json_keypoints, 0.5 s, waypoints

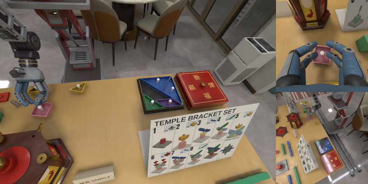R 613 -58 89, 74 -7 -67, -11 -99 -1, 23, tips 18 -20 147, 18 19 147, -18 20 147, -18 -20 147. Base. Camera 955 274 623, -51 21 -83, 21 97 11
{"arm": {"points": [523.9, -48.7, 169.1, 615.1, -36.1, 89.1, 610.5, -79.2, 88.8], "thumb": [18.4, -19.8, 146.6], "index": [18.4, 19.5, 146.6], "middle": [-18.4, 19.8, 146.6], "ring": [-18.4, -19.6, 146.5]}, "base": [0.0, 0.0, 0.000]}

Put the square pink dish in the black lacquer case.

{"arm": {"points": [536.0, -49.3, 127.8, 627.2, -36.6, 47.8, 622.5, -80.0, 47.6], "index": [18.4, 19.3, 146.6], "middle": [-18.4, 19.4, 146.6], "ring": [-18.4, -19.9, 146.5]}}
